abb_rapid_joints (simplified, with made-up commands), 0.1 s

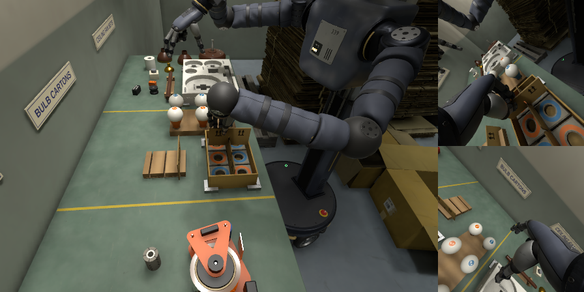R joints 76 35 -52 104 -128 101 -128, 581 -152 261, 0 0 -100, 100 0 0, 96, tips 15 -12 123, 23 106 124, 6 106 125, -10 41 66, -21 39 60. L joints 66 34 -58 76 108 -90 -75, 539 125 117, -1 -11 -99, 40 91 -10, 0, tips 15 -39 124, 21 -52 126, 4 -51 124, -13 -48 122, -27 -49 110. Torso joints 700. Camera 774 657 574, -28 -68 -67, -94 35 4
T_ROB_R: MoveAbsJ [76.4,34.6,-52.4,104.4,-128.2,101.4,-127.9], v10, fine, tool0;
T_ROB_R: g_MoveTo 96.0;
T_ROB_R: Set_thumb [15.0,-12.3,123.0];
T_ROB_R: Set_index [23.2,105.5,124.3];
T_ROB_R: Set_middle [6.1,106.3,125.3];
T_ROB_R: Set_ring [-9.8,40.5,66.1];
T_ROB_R: Set_little [-21.5,38.8,59.9];
T_ROB_L: MoveAbsJ [66.3,33.7,-58.4,76.2,107.7,-89.7,-75.5], v10, fine, tool0;
T_ROB_L: g_MoveTo 0.0;
T_ROB_L: Set_thumb [15.2,-38.8,123.7];
T_ROB_L: Set_index [21.2,-52.4,125.8];
T_ROB_L: Set_middle [4.1,-50.9,124.2];
T_ROB_L: Set_ring [-13.1,-47.7,121.7];
T_ROB_L: Set_little [-27.3,-49.1,109.5];
Set_torso [700.4];

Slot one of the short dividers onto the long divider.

T_ROB_R: Set_thumb [14.9,-12.0,123.1];
T_ROB_R: Set_index [22.6,105.6,124.3];
T_ROB_R: Set_middle [5.4,106.3,125.3];
T_ROB_R: Set_ring [-9.8,40.7,66.1];
T_ROB_R: Set_little [-21.3,38.8,59.8];
T_ROB_L: MoveAbsJ [65.7,32.6,-58.8,74.1,107.4,-89.8,-76.6], v100, fine, tool0;
T_ROB_L: Set_thumb [17.0,-57.8,116.1];
T_ROB_L: Set_index [20.0,-40.1,120.7];
T_ROB_L: Set_middle [4.3,-48.5,123.0];
T_ROB_L: Set_ring [-12.2,-44.2,120.0];
T_ROB_L: Set_little [-27.3,-49.0,109.5];
